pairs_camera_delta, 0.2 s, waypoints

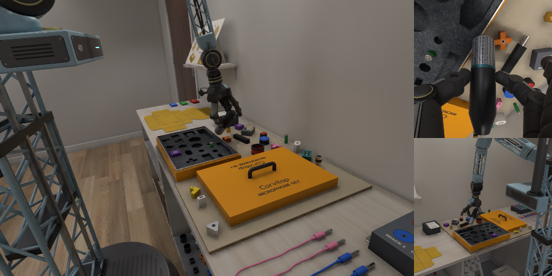R 78 -80 1065, 22 89 40, 58 -45 68, 35, tips 0 -30 176, 30 97 175, 0 28 178, -30 95 176. Base. Camera 1242, -9 -92 -39

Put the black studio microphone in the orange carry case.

position x=-5 y=-2 z=+4 rotation rx=+6.1 ry=+1.0 rz=+6.6 grip=-15 thumb thumb_x=+0 thumb_y=+15 thumb_z=-4 index index_x=+0 index_y=-1 index_z=+1 middle middle_x=+0 middle_y=-20 middle_z=-7 ring ring_x=+0 ring_y=+0 ring_z=+0 | base forward=+0 left=+0 turn_left=+0.0
